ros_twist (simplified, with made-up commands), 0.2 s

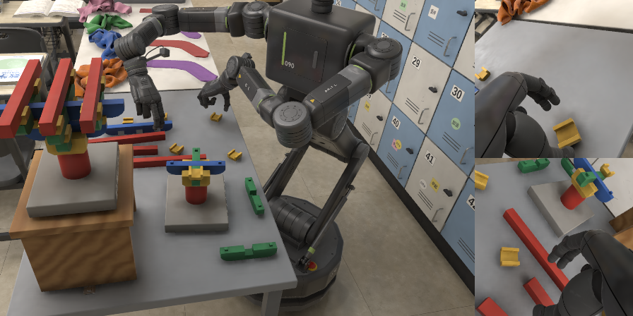R 461 -270 912, 0 0 -100, 30 95 0, 58, tips 15 11 125, 24 83 126, 6 83 125, -10 40 66, -21 39 60. L 190 -257 858, -20 -6 -98, -32 95 0, 57, tips 15 -11 124, 24 -83 126, 7 -83 126, -10 -40 66, -21 -39 59. Base. Camera 1124 593 1571, -63 -50 -60, -65 76 5

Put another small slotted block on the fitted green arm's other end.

right_twist: {linear: {x: 0.043, y: -0.009, z: -0.006}, angular: {x: 0.01, y: 0.00, z: -0.13}}
right_gripper: {position: 0.058}
right_thumb: {thumb_x: 0.000, thumb_y: 0.000, thumb_z: 0.000}
right_index: {index_x: 0.000, index_y: 0.000, index_z: 0.000}
right_middle: {middle_x: 0.000, middle_y: 0.000, middle_z: 0.000}
right_ring: {ring_x: 0.000, ring_y: 0.000, ring_z: 0.000}
right_little: {little_x: 0.000, little_y: 0.000, little_z: 0.000}
left_twist: {linear: {x: 0.003, y: 0.001, z: -0.055}, angular: {x: 0.00, y: 0.00, z: 0.00}}
left_gripper: {position: 0.054}
left_thumb: {thumb_x: -0.001, thumb_y: -0.019, thumb_z: 0.000}
left_index: {index_x: 0.000, index_y: 0.011, index_z: 0.000}
left_middle: {middle_x: 0.000, middle_y: 0.015, middle_z: 0.000}
left_ring: {ring_x: 0.000, ring_y: 0.000, ring_z: 0.000}
left_little: {little_x: 0.000, little_y: 0.000, little_z: 0.000}
cmd_vel: {linear: {x: 0.000, y: 0.000}, angular: {z: 0.00}}
